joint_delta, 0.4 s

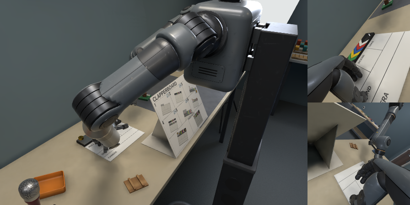R joints 67 55 -92 104 115 -42 -69, 447 -76 153, 0 0 -100, -34 94 0, 39, tips 17 19 123, 26 74 125, 6 74 125, -13 40 66. L joints 34 58 -91 93 -12 -20 84, 457 172 20, -1 0 -100, -85 53 1, 36, tips 17 -21 124, 26 -73 125, 6 -74 125, -13 -40 66. Torso joints 854. Base. Camera -114 779 711, 41 -77 -49, -87 -49 4

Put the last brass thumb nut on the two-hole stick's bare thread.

R466531505489417558579501t500500500i500500500m500501500r500500500 L491489504483493506501504t500501500i500495501m500499501r500500499 B500500500
